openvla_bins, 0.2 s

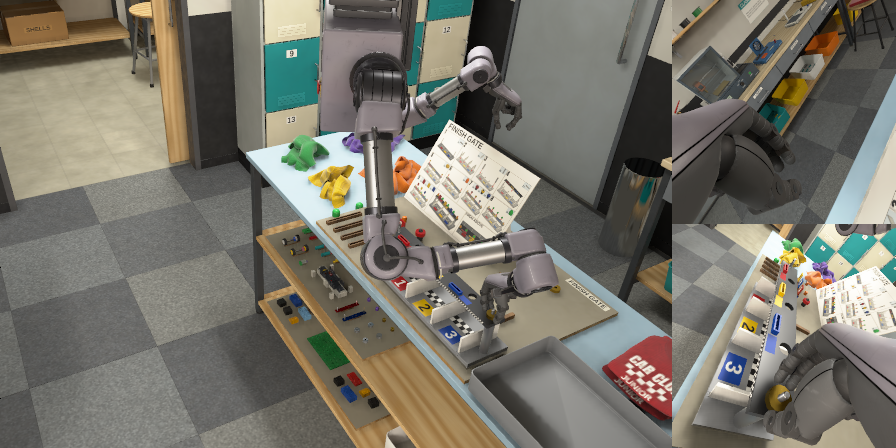R 372 209 1561, -4 83 56, -25 -55 79, 31, tips 15 23 125, 22 69 125, 5 70 126, -11 40 66, -27 38 59. L 522 -307 2036, -4 82 57, -100 -4 -2, 17, tips 15 -31 124, 22 -62 126, 5 -63 125, -11 -40 66, -27 -38 59. Base. Camera 1203, 4 -82 -57

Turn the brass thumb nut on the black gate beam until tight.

128 128 128 128 132 131 61 128 130 128 128 127 128 128 127 128 128 128 128 128 128 128 128 128 128 128 128 128 46 128 128 128 128 128 128 128 128 128 128 128 128 128 128 128 128 128 128
